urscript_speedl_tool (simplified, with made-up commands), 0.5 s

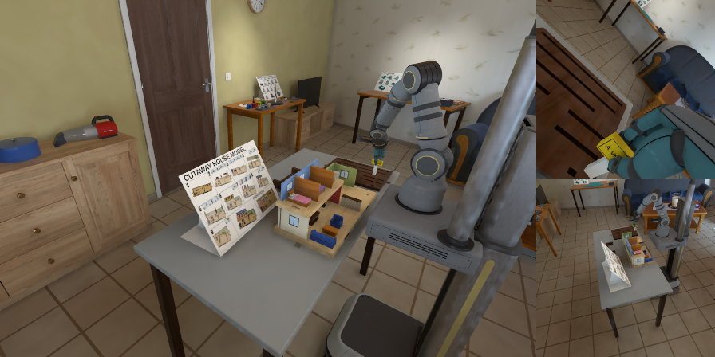R 531 508 1178, 0 100 0, 68 0 73, 3, tips 13 32 104, 20 49 105, 5 48 106. Base. Camera 637, 1 46 89, 100 -2 0

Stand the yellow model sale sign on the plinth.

speedl(in_tool([-0.038, -0.103, -0.001, -0.02, -0.02, 1.37]), a=5)
rq_move(255)
set_thumb([0.000, 0.000, 0.000])
set_index([0.000, 0.000, 0.000])
set_middle([0.000, 0.000, 0.000])
set_base([0.000, 0.000, 0.000])
